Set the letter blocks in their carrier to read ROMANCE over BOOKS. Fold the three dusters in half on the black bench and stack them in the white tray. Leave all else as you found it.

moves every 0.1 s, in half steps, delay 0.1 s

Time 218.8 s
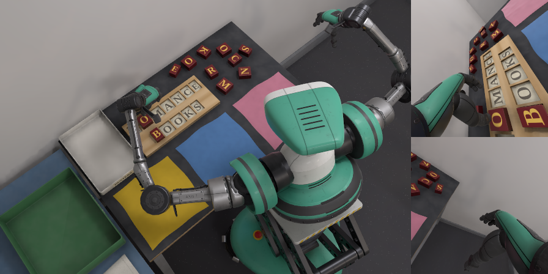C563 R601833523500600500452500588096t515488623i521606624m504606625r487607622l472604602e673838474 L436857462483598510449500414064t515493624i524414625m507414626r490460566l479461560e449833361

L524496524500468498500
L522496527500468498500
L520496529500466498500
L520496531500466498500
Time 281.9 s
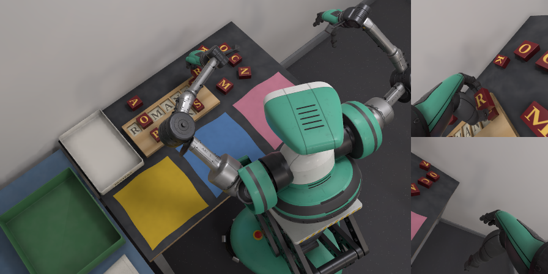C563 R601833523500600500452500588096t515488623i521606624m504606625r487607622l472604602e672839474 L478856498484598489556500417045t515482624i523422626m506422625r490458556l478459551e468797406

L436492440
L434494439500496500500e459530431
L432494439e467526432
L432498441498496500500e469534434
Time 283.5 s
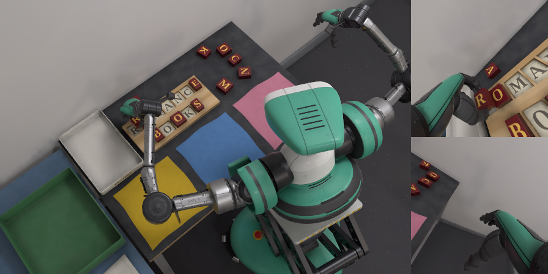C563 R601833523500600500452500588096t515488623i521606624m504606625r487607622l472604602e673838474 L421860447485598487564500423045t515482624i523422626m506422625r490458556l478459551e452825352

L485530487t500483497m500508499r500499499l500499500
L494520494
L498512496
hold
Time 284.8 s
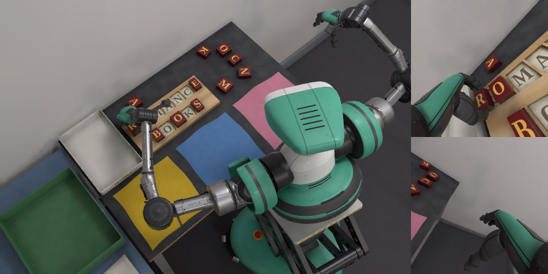C563 R601833523500600500452500588096t515488623i521606624m504606625r487607622l472604602e673838474 L418866445484598487565500424045t514482624i523423626m506422626r490457556l478458551e452829348

L502502500
hold
L500500500
L500502500
L502504500
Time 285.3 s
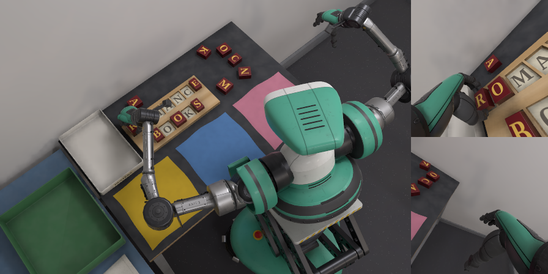C563 R601833523500600500452500588096t515488623i521606624m504606625r487607622l472604602e673838474 L418866445484598488566501425045t514482624i523423626m506422626r490457556l478458551e452829348

L502506500
L500506500
L500506498t502483497m500508498
L500506498
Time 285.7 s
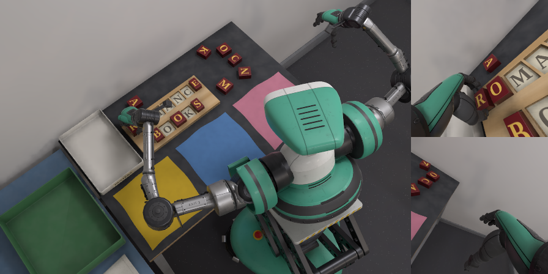C563 R601833523500600500452500588096t515488623i521606624m504606625r487607622l472604602e673838474 L418868445484598487566501425045t514482624i523423626m506422626r490457556l478458551e452829348

L500504500
L500504500
hold
L500502500
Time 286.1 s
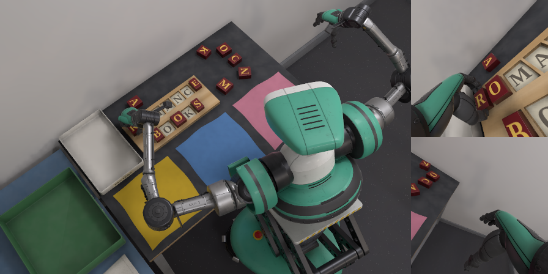C563 R601833523500600500452500588096t515488623i521606624m504606625r487607622l472604602e673838474 L418869445484598487566501425045t514482624i523423626m506422625r490457556l478458551e452829348

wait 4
Lt501491499i500505499m500504499
Lt500499500i500501500m500501500
Lt500501500i500499500m500499500
Lt500501500i500498500m500498500
Lt500502500i500498500m500498500
Lt500502500i500497500m500497500
Lt501507500i500493500m500495500r500501504l501502502
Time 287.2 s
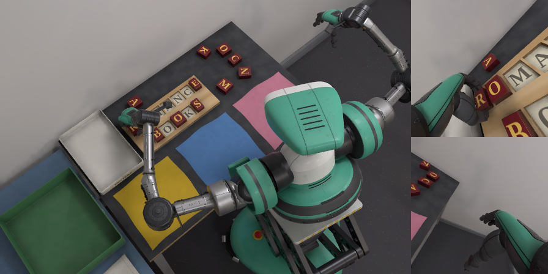C563 R601833523500600500452500588096t515488623i521606624m504606625r487607622l472604602e673838474 L418869445484598487566501425050t514485624i524420626m506420626r490457556l478458551e452829348

Lt501505500i500493500m500496500r500501503l500501502
Li500494500r500502507l500501504
Li500499500r500501504l500501503
Li500501500l501502504
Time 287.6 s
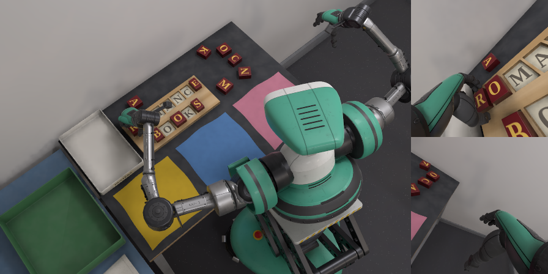C563 R601833523500600500452500588096t515488623i521606624m504606625r487607622l472604602e673838474 L418869445484598488566501425061t515490624i524413626m506416626r490459561l478459554e452829348

Li500502500r500500502l501502503
Lr500500502l501501504
Lr500500502l501500502
L500496498r500500502l500500502
L500490498
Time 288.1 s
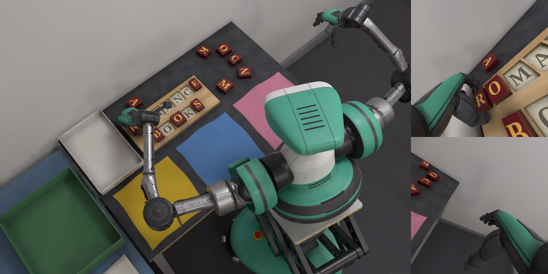C563 R601833523500600500452500588096t515488623i521606624m504606625r487607622l472604602e673838474 L418869445484598488566501425060t515490624i524415626m506415626r490459564l479461559e452829348

L502478500i500501500
L502468500
L500472500
L500486500
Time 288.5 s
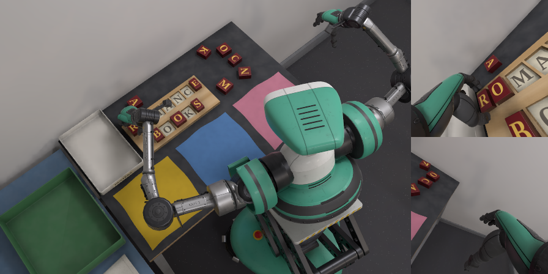C563 R601833523500600500452500588096t515488623i521606624m504606625r487607622l472604602e673838474 L418865445484598488566501425060t515490624i524415626m506415626r490459565l478461560e452829348

L500496500
hold
hold
L511486509
L522474523500504500500
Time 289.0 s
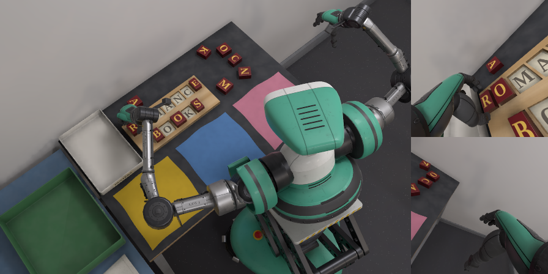C563 R601833523500600500452500588096t515488623i521606624m504606625r487607622l472604602e673838474 L418863445484598488566501425060t515490624i524416626m506415626r490459565l478461560e452828349

L537472540500512500500
Re502500500 L550476553500520500500e494470532
L558482560500528500500
L559488562500534500500
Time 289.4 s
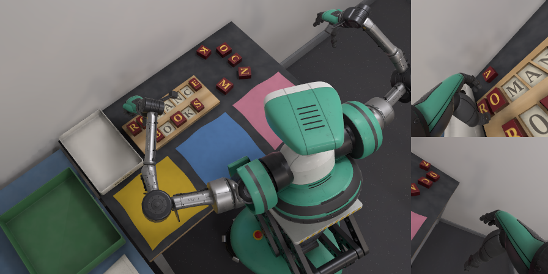C563 R601833523500600500452500588096t515488623i521606624m504606625r487607622l472604602e673838474 L426858453483598489559501420060t515490624i524416626m506415626r490459565l478461560e451824354

L561494564500536500500
L561494564500536500500
L561494564500534500500
L560496562500534500500e501478546
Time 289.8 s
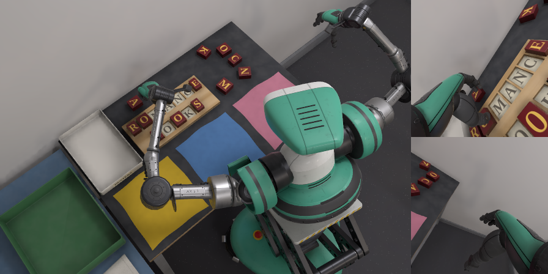C563 R601833523500600500452500588096t515488623i521606624m504606625r487607622l472604602e673838474 L439856467480598493537501407060t515490624i524416626m506415626r490459565l478461560e450819363

L560498562500536500500e503476548
Re498504502 L559496562502536500500e504482550
L560496562502534500500e506486552
L561498564500534500500e508488556
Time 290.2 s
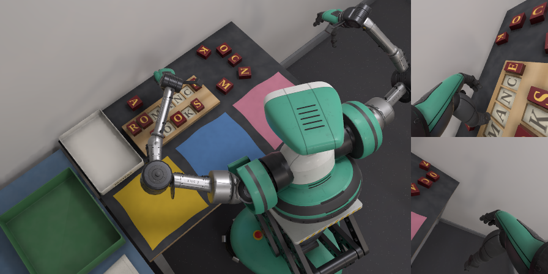C563 R601833523500600501452499588096t515488623i521606624m504606625r487607622l472604602e673838474 L452855481479598498511500401060t515490624i524416626m506415626r490459565l478461560e451814374

L559496564500536502500e510490557
L559500562502536500500e512494559
L560502562502534500500e514498561
L560502562502534500500e516502563
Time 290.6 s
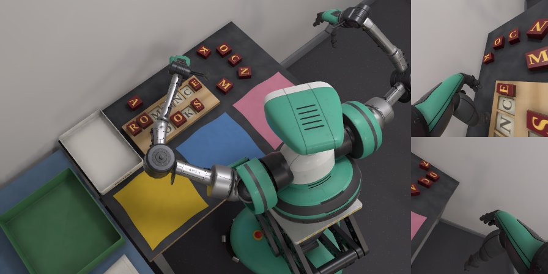C563 R601833523500600500452500588096t515488623i521606624m504606625r487607622l472604602e672839474 L465855495478598503484500401060t515490624i524416626m506415626r490459565l478461560e454812387

L561500564502534500500e521502565
L559502562500534500500e525506566
L559504562502536502500e529510570
L559506562502536502500e533514570
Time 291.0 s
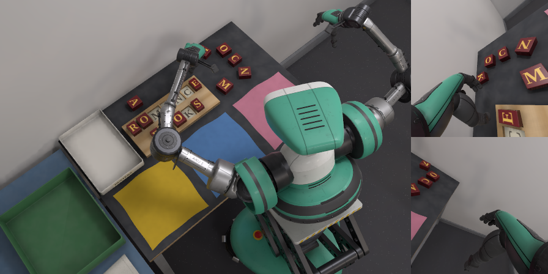C563 R601833523500600500452500588096t515488623i521606624m504606625r487607622l472604602e672839474 L478856509480598509459500409060t515490624i524416626m506415626r490459565l478461560e459812402

L559502562502534500500
L560506562502534500500
L561508564502534500500
L559508562502534500500
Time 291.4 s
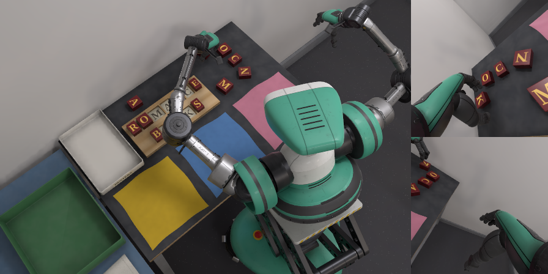C563 R601833523500600500452500588096t515488623i521606624m504606625r487607622l472604602e673838474 L491857523482597514437500423060t515490624i524416626m506415626r490459565l478461560e467816417

L552516554502528502500
L543524545502520502500
L528528530502512500500
L515528519
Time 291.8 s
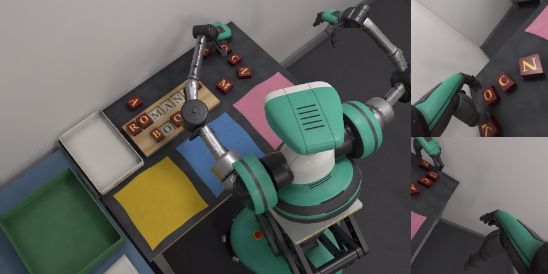C563 R601833523500600500452500588096t515488623i521606624m504606625r487607622l472604602e673838474 L503861535485597518422499438060t515490624i524416626m506415626r490459565l478461560e481822431

L507522510e509504507
L504512504
hold
hold
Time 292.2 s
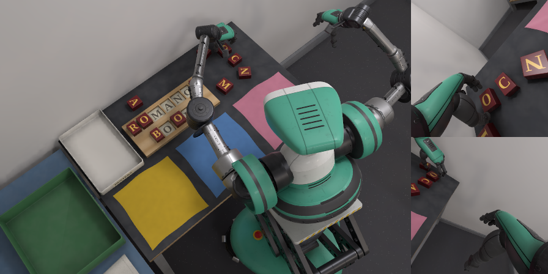C563 R601833523500600500452500588096t515488623i521606624m504606625r487607622l472604602e672839474 L505866538486597519421500439060t515490624i524416626m506415626r490459565l478461560e484824434

L500498500
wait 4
L500500500
L500504500498500502500
L502508500
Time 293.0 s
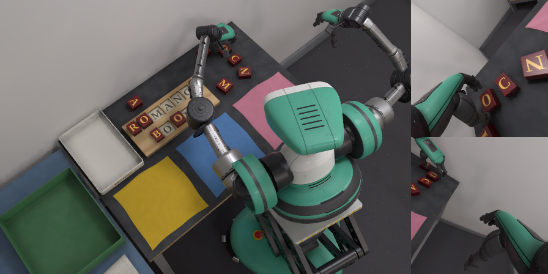C563 R601833523500600500452500588096t515488623i521606624m504606625r487607622l472604602e672839474 L505866538486597519421500439060t515490624i524416626m506415626r490459565l478461560e484824434

L502510500
L500512500
L500510500
L500510500
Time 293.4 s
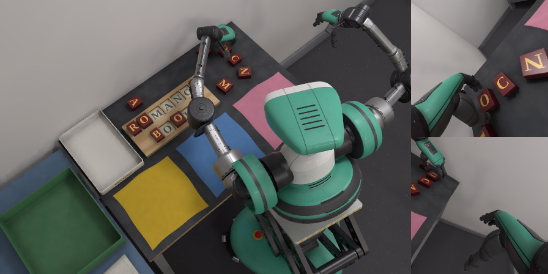C563 R601833523500600500452500588096t515488623i521606624m504606625r487607622l472604602e672839474 L506868538485597518421499439060t515490624i524416626m506415626r490459565l478461560e485825434

L500510500
L500510498
L500508498
L500506500
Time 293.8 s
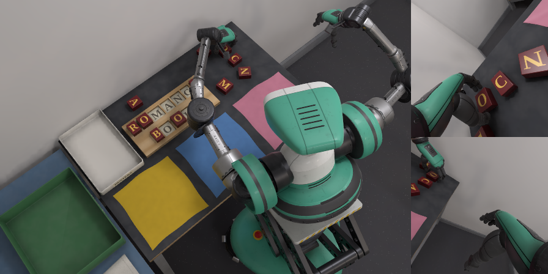C563 R601833523500600500452500588096t515488623i521606624m504606625r487607622l472604602e672839474 L506870538485597518421499439060t515490624i524416626m506415626r490459565l478461560e484826434

L500504500
hold
L500500500
hold
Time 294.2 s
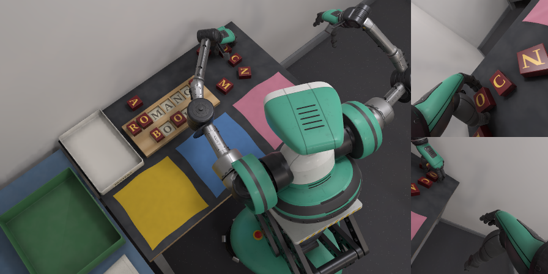C563 R601833523500600500452500588096t515488623i521606624m504606625r487607622l472604602e672839474 L506872538485597518421499439060t515490624i524416626m506415626r490459565l478461560e484827434

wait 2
Lt500494500i500505500m500506500
Lt500489500i500511500m500511500
Lt500489500i500511500m500511500
Lt500495500i500502500m500502500
Lt501489498i500502499m500503498r500500498l501499498
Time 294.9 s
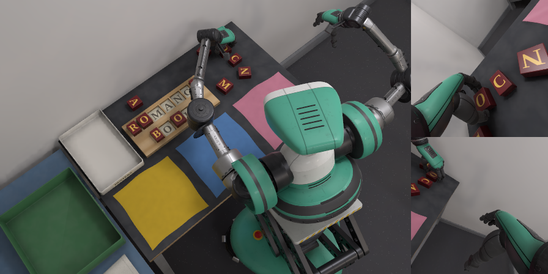C563 R601833523500600500452500588096t515488623i521606624m504606625r487607622l472604602e672839474 L506872538485597518421499439047t515485625i524423626m507423626r490459565l478461560e484827434

Lt501482497i499505499m500506498r500500497
Li499507499m499507498l501499497
Lt501483497i499510499m499510498r500500497
Lr500500497l501500498
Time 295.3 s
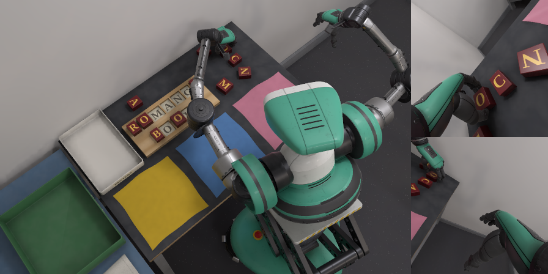C563 R601833523500600500452500588096t515488623i521606624m504606625r487607622l472604602e672839474 L506872538485597518421499439045t515482624i523422625m506422625r490459563l479460557e484827434

Ll500500498
Lr500500497l500500498
hold
Lr500499497l500499498
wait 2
L500480498r500499498l500499498
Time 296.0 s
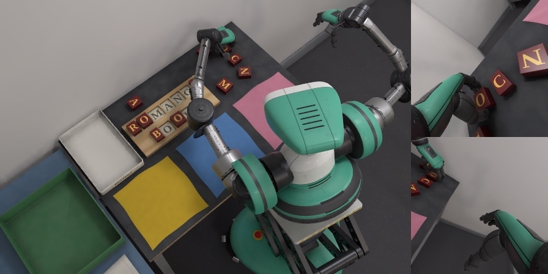C563 R601833523500600500452500588096t515488623i521606624m504606625r487607622l472604602e672839474 L506872538485597518421499439045t515482624i523422626m506423625r490459558l478459553e484827434

L498460494
L495436490
L491426485500496500500
L480436467500486500500e461460463
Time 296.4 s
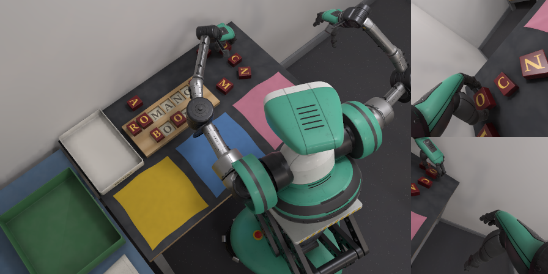C563 R601833523500600500452500588096t515488623i521606624m504606625r487607622l472604602e672839474 L505864537485597518421499439045t515483624i523423626m506423625r490458556l478458551e484823434

L470460446500474500500e436456442
L461480435500468500500
L461490433500468498500
L461496433498466498500
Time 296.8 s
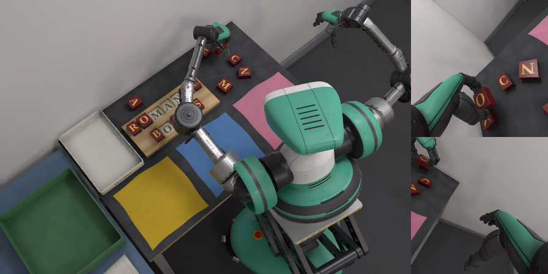C563 R601833523500600500452500588096t515488623i521606624m504606625r487607622l472604602e672839474 L499854527482597516432499427045t515483624i523423626m506423625r490458556l478458551e472815422

L461496433498466500500
L461494433498466500500e467472432
L461494433500466500500e473470434
L461496435500466500500t500483497m500509498r499499500
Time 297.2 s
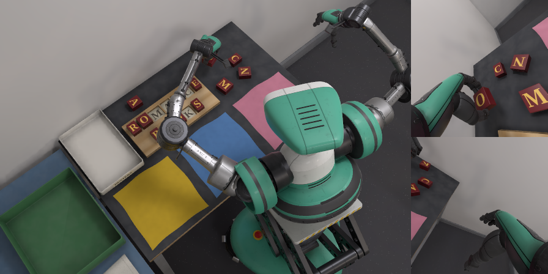C563 R601833523500600500452500588096t515488623i521606624m504606625r487607622l472604602e672839474 L490853512479597511453499412045t515483624i523423626m506423625r490458556l478458551e462810407

L461498435498466500500
L461498435498466500500
L461496435498466500500
L459498433498466500500
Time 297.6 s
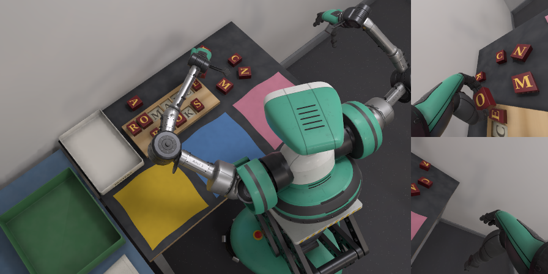C563 R601833523500600500452500588096t515488623i521606624m504606625r487607622l472604602e673839474 L481853498477597506477500403045t515483624i524423626m506423625r490457556l478458551e457807393

L459498433498466500500e488500443
L459500433498466500500e490504445
L461500435498466500500e492506446
L461502435498466500500e491518451
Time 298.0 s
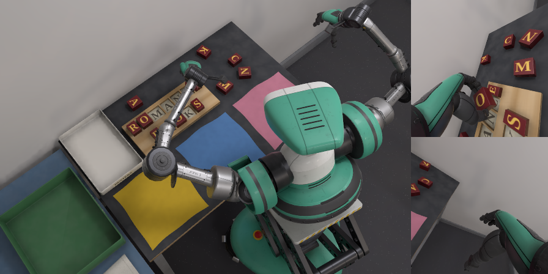C563 R601833523500600500452500588096t515488623i521606624m504606625r487607622l472604602e673839474 L473853483476597500502500400045t514483624i524423626m506423625r489457556l478458551e454807380

L459502435498466500500e489530453
L459502433498466500500
L459502433498466500500
L459502435498466500500
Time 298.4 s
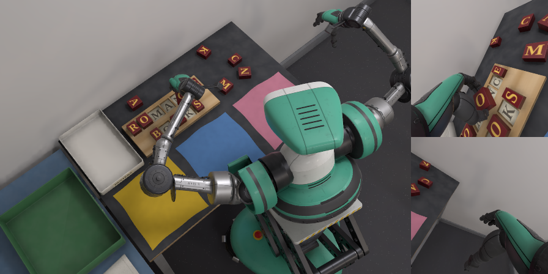C563 R601833523500600500452500588096t515488623i521606624m504606625r487607622l472604602e672839474 L464853469478597494527500404045t514483624i524423626m506423625r489457556l478458551e451813368

L459504435498466500500
L459506433496466500500
L459510435496466500500
L466522448498472502500
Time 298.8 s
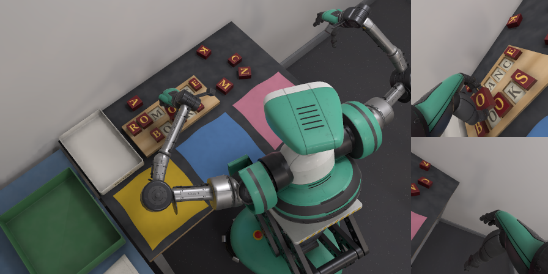C563 R601833523500600500452500588096t515488623i521606624m504606625r487607622l472604602e672839474 L455855454480597488551500414045t514483624i524423626m506423625r489457556l478458551e451819358

L475538464498482502500
L487542481498490500500
L495536492
L500524498
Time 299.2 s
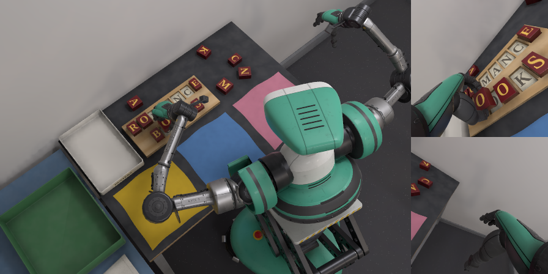C563 R601833523500600500452500588096t515488623i521606624m504606625r487607622l472604602e672839474 L450862446482597485564500423045t514483624i524423626m506423625r489457556l478458551e452825352

L500514500498500500500
hold
hold
L502500500
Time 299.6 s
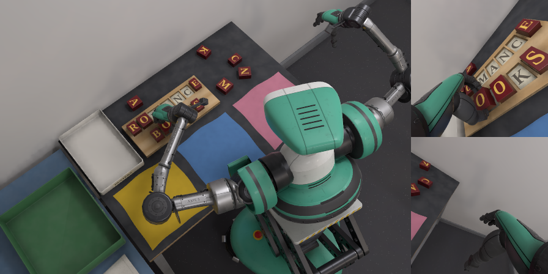C563 R601833523500600500452500588096t515488623i521606624m504606625r487607622l472604602e672839474 L450865446482597484564499423045t514483624i524423626m506423625r489457556l478458551e452826352

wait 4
L500500500502500500500
L500502500504498500500
L500504500
L500504500
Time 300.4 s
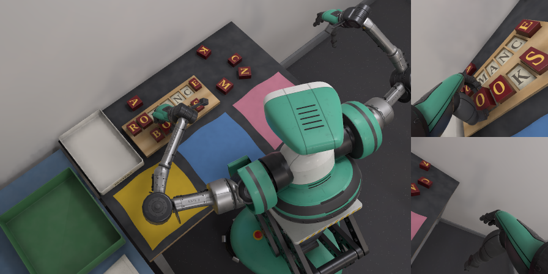C563 R601833523500600500452500588096t515488623i521606624m504606625r487607622l472604602e672839474 L450866446482597485564500423045t514483624i524423626m506423625r489457556l478458551e452826352

L500504500500500498500
L500504498
L500504498t502483497
L502506500
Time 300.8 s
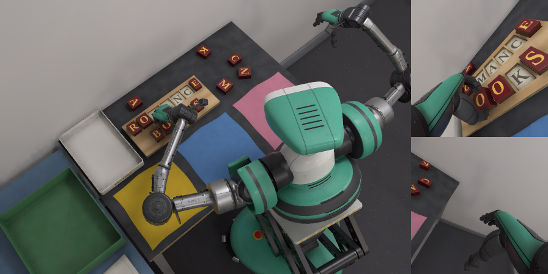C563 R601833523500600500452500588096t515488623i521606624m504606625r487607622l472604602e672839474 L450867446483598486564500423045t514483624i524423626m506423625r489457556l478458551e452827351

L500506500
L500504500
L500504500
L500504500
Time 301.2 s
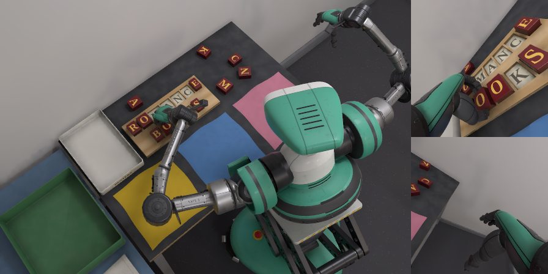C563 R601833523500600500452500588096t515488623i521606624m504606625r487607622l472604602e672839474 L450868446483598485564500424045t515483624i524423626m506423625r489457556l478458551e452827351

hold
L502502500
L502502500
hold
hold
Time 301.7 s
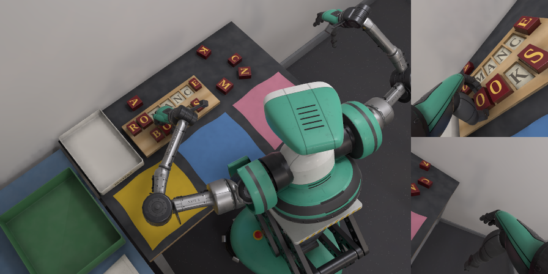C563 R601833523500600500452500588096t515488623i521606624m504606625r487607622l472604602e672839474 L450869446483598486564500424045t515483624i523423626m506423625r489457556l478458551e452827351

Lt500491499i500505499m500505499
Lt501500500i501500500m500501500
Lt500501500i500499500m500499500
Lt500501500i500498500m500498500
Lt500501500i500497500m500497500
Lt500502500i500496500m500497500
Lt500506500i500493500m500496500r500502503l500501503
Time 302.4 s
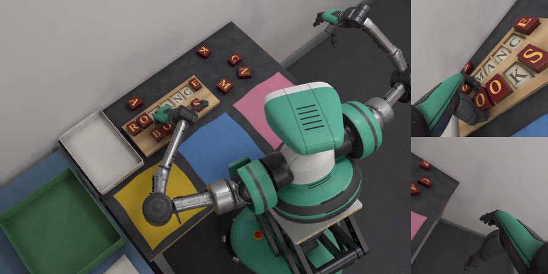C563 R601833523500600500452500588096t515488623i521606624m504606625r487607622l472604602e672839474 L450869446483598486564500423050t515485624i523421625m506420625r489457556l478458551e452827351

Lt500504500i500493500r501503504
Li501494500r500502506l501502506
Li501496500
Lr500500502l500500503
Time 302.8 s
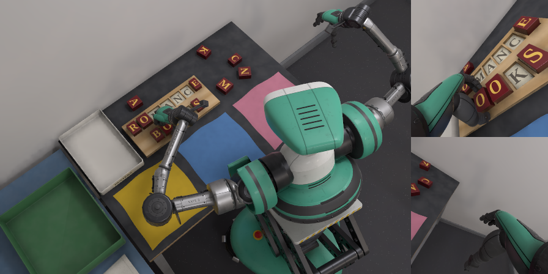C563 R601833523500600500452500588096t515488623i521606624m504606625r487607622l472604602e672839474 L450869446483598486564500423058t515489624i523415625m506417625r490460561l478460556e452827351

Lr500500502l500500502
Lr500500502
Li500499500r500500502
L500498500r500500502l501500501
L500490500i501500500r500500502
L500478500i500501500
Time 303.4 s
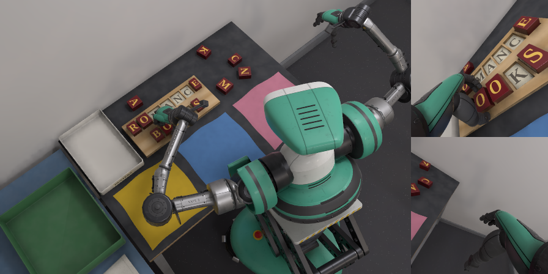C563 R601833523500600500452500588096t515488623i521606624m504606625r487607622l472604602e672839474 L450869446483598486564500423060t515490624i524414625m506417625r490460565l479461559e452827351

L500468500i500503500
L500472498
L500484498
hold
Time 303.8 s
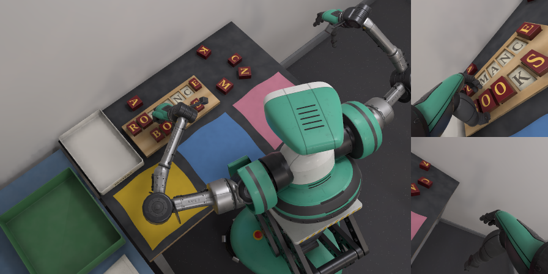C563 R601833523500600500452500588096t515488623i521606624m504606625r487607622l472604602e672839474 L450863446483598486564500423058t515490624i524416625m506417625r490460566l479461559e452826352

hold
L500500500
L502492504t500499500i500501500m500501500
L505476510t500494500i500503500m500503500r500500499
L512468523500508500500t500498500m500502500r500500501
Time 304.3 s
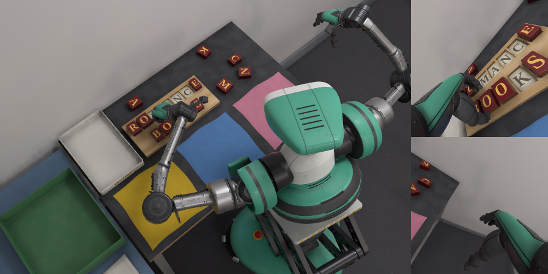C563 R601833523500600500452500588096t515488623i521606624m504606625r487607622l472604602e672839474 L450862446483598486564500424057t515489624i524417625m506417625r490460566l479461559e452826352

L523472544500520502500t500496500m500502500r500499500
L532482560500528500500t500501500r500500501
L537490566500532500500
L539494565500532500500t500501500e499470546
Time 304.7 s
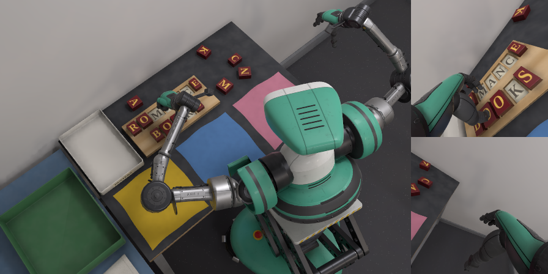C563 R601833523500600500452500588096t515488623i521606624m504606625r487607622l472604602e672839474 L456857457481597488552499414052t515486624i524419625m506419625r490460566l479461559e451820359

L537496566500534500500
L535494568502534500500
L533496570502534500500
L533498572502534500500
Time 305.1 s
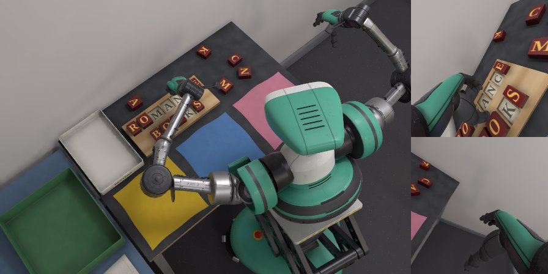C563 R601833523500600500452500588096t515488623i521606624m504606625r487607622l472604602e673839474 L464856471478597493529499404052t515487624i524419625m506419625r490460567l479461559e451815370

L533498572502534500500
L531498572502534500500e512482555
L529500574502532500500e514486561
L527500576502532500500
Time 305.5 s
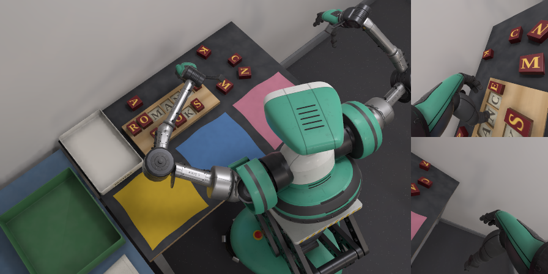C563 R601833523500600500452500588096t515488623i521606624m504606625r487607622l472604602e673839474 L470856487477597498504499400052t515487624i524419625m506419625r490460567l479461559e453812383

L526502578502534500500
L524502581502534500500
L524502581502534500500
L524504581502534500500
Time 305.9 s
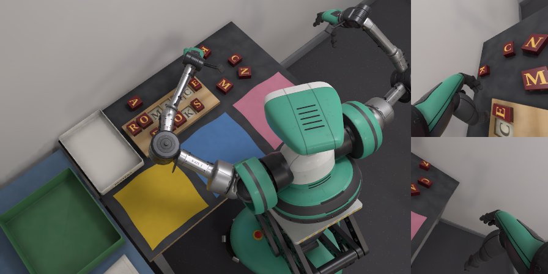C563 R601833523500600500452500588096t515488623i521606624m504606625r487607622l472604602e673839474 L476856505477597504479499402052t515487624i524419625m506419625r490460567l479461559e457812397

L522506583502534502500
L520506585502534502500e544518579
L518506585502532500500e552522579
L517510577502530500500e555528572
